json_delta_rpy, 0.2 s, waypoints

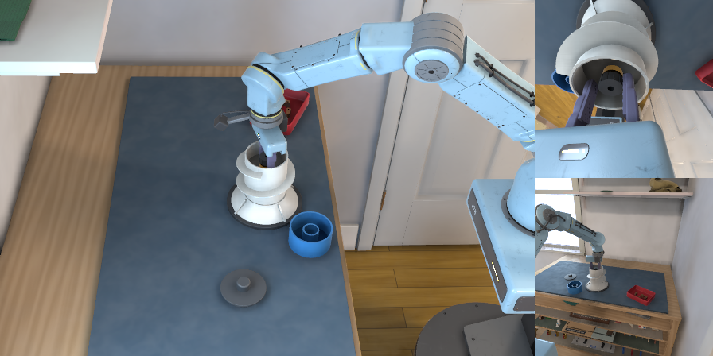R 660 -89 149, 0 0 -100, 28 -96 0, 39. Base. Camera 732 1052 1158, -5 -72 -69, -100 4 4

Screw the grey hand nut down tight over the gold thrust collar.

{"arm": {"position": {"x": 0.7, "y": -1.2, "z": 9.7}, "rotation": {"roll": -0.1, "pitch": -0.2, "yaw": 0.9}}}
